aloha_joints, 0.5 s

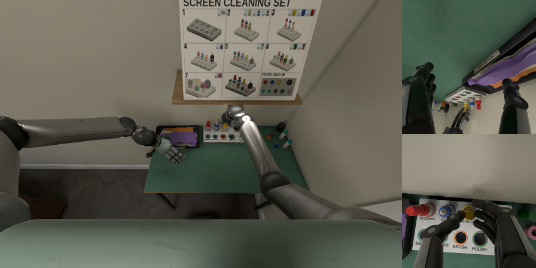R joints 27 4 -15 73 -14 -71 109, 713 -158 100, 46 1 -89, 14 -99 7, 16, tips 0 -16 145, 23 14 146, 0 18 147, -23 15 146. L joints 76 49 -112 104 -33 -11 -13, 517 150 94, 23 -39 -89, 85 52 -1, 126, tips 0 75 145, 23 -74 147, 0 -74 147, -23 -74 147. Torso joints 867. Base. Head 0 54. Camera 128 1 783, 58 0 -81, 0 -100 0
[1.333, 0.856, -1.957, 1.811, -0.568, -0.195, -0.227, 1.00, 0.000, 0.075, 0.145, 0.023, -0.074, 0.147, 0.000, -0.074, 0.147, -0.023, -0.074, 0.147, 0.475, 0.074, -0.257, 1.280, -0.240, -1.238, 1.899, 0.13, 0.000, -0.016, 0.145, 0.023, 0.014, 0.146, 0.000, 0.018, 0.147, -0.023, 0.015, 0.146, 0.867, 0.000, 0.000, 0.000, 0.001, 0.948]

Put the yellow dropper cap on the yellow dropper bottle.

[1.333, 0.855, -1.956, 1.810, -0.568, -0.194, -0.226, 1.00, 0.000, 0.075, 0.145, 0.023, -0.074, 0.147, 0.000, -0.073, 0.147, -0.023, -0.074, 0.147, 0.474, 0.077, -0.271, 1.249, -0.225, -1.206, 1.896, 0.00, 0.000, -0.009, 0.142, 0.023, 0.012, 0.145, 0.000, 0.010, 0.144, -0.023, 0.013, 0.145, 0.867, 0.000, 0.000, 0.000, 0.001, 0.948]
